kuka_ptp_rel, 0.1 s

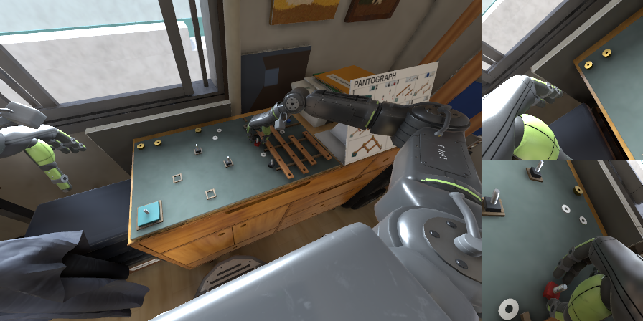R joints 82 64 -90 98 94 -47 -14, 514 -265 39, 0 0 -100, 72 70 0, 26, tips 15 26 124, 24 67 125, 6 67 125, -10 40 66, -21 39 59. L joints 69 58 -40 125 66 -102 52, 440 250 206, 0 0 -100, -100 0 0, 96, tips 15 12 123, 21 -106 124, 4 -106 125, -13 -107 122, -28 -104 102. Torso joints 356. Base. Head -21 51. Camera 93 -28 499, 58 -23 -78, -36 -93 0

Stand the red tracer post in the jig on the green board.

R: PTP_REL {A1 -0.24, A2 -0.03, A3 -0.04, A4 -0.06, A5 -0.10, A6 0.24, A7 -0.06}
R: GRIP(25.7)
